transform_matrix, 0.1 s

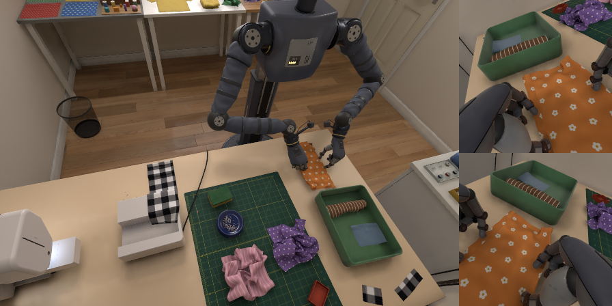R 416 0 774, -1 32 -95, 100 2 -1, 25, tips 15 19 125, 15 74 126, 7 44 74, -10 40 66, -22 39 59. L 426 125 769, -1 -34 -94, -100 3 0, 26, tips 15 -19 124, 15 -75 125, 6 -44 74, -10 -40 66, -21 -40 60. Base. Camera 874 -573 1677, -54 23 -81, 28 96 8
right matrix: -0.017 1.000 -0.011 0.416 0.946 0.020 0.323 0.000 0.323 -0.005 -0.946 0.774; gripper: 0.025; thumb: 0.015 0.019 0.125; index: 0.015 0.074 0.126; middle: 0.007 0.044 0.074; ring: -0.010 0.040 0.066; little: -0.022 0.039 0.059
left matrix: -0.030 -1.000 -0.008 0.426 -0.940 0.031 -0.340 0.125 0.340 -0.003 -0.940 0.769; gripper: 0.026; thumb: 0.015 -0.019 0.124; index: 0.015 -0.075 0.125; middle: 0.006 -0.044 0.074; ring: -0.010 -0.040 0.066; little: -0.021 -0.040 0.060
base: 0.000 0.000 0.000

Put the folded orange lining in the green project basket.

right matrix: -0.018 1.000 -0.010 0.416 0.946 0.020 0.323 -0.001 0.323 -0.004 -0.946 0.768; thumb: 0.015 0.018 0.125; middle: 0.007 0.044 0.073; ring: -0.010 0.040 0.065; little: -0.021 0.039 0.060
left matrix: -0.030 -1.000 -0.008 0.427 -0.940 0.031 -0.340 0.126 0.340 -0.003 -0.940 0.767; gripper: 0.025; thumb: 0.015 -0.018 0.125; middle: 0.006 -0.043 0.073; ring: -0.010 -0.041 0.066
